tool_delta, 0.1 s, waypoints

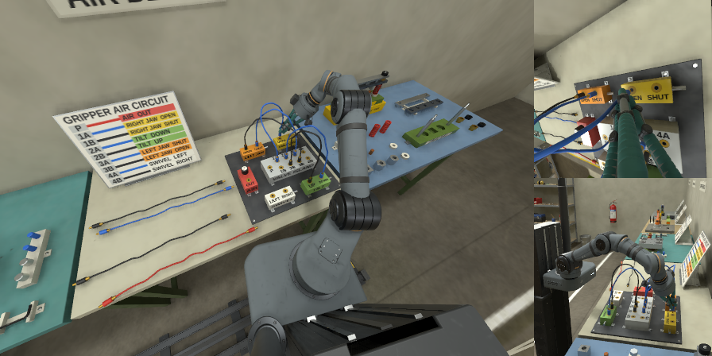R 77 596 712, -55 83 8, 54 28 80, 11. Base. Head -13 55. Camera 708, 0 82 57, 100 0 0

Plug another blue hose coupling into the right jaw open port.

R495503508500499500489 B500500500 E501500
